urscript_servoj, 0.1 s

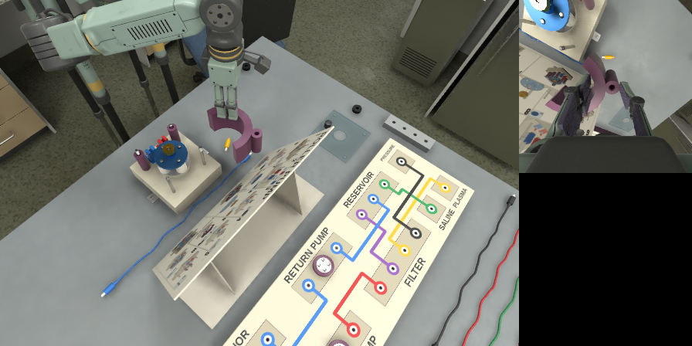R joints 56 119 -71 87 -61 107 9, 704 -42 201, 0 0 -100, -53 85 0, 47. Torso joints 602. Base. Camera 1075 -373 783, -30 37 -88, 74 67 3
servoj([0.9796, 2.0689, -1.2470, 1.5240, -1.0595, 1.8748, 0.1534])
rq_move(155)
set_torso([0.602])
set_base([0.000, 0.000, 0.0000])

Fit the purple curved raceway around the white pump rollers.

servoj([1.0079, 2.0894, -1.2545, 1.5080, -1.0462, 1.8759, 0.2782])
rq_move(175)
set_torso([0.601])
set_base([0.000, 0.000, 0.0002])
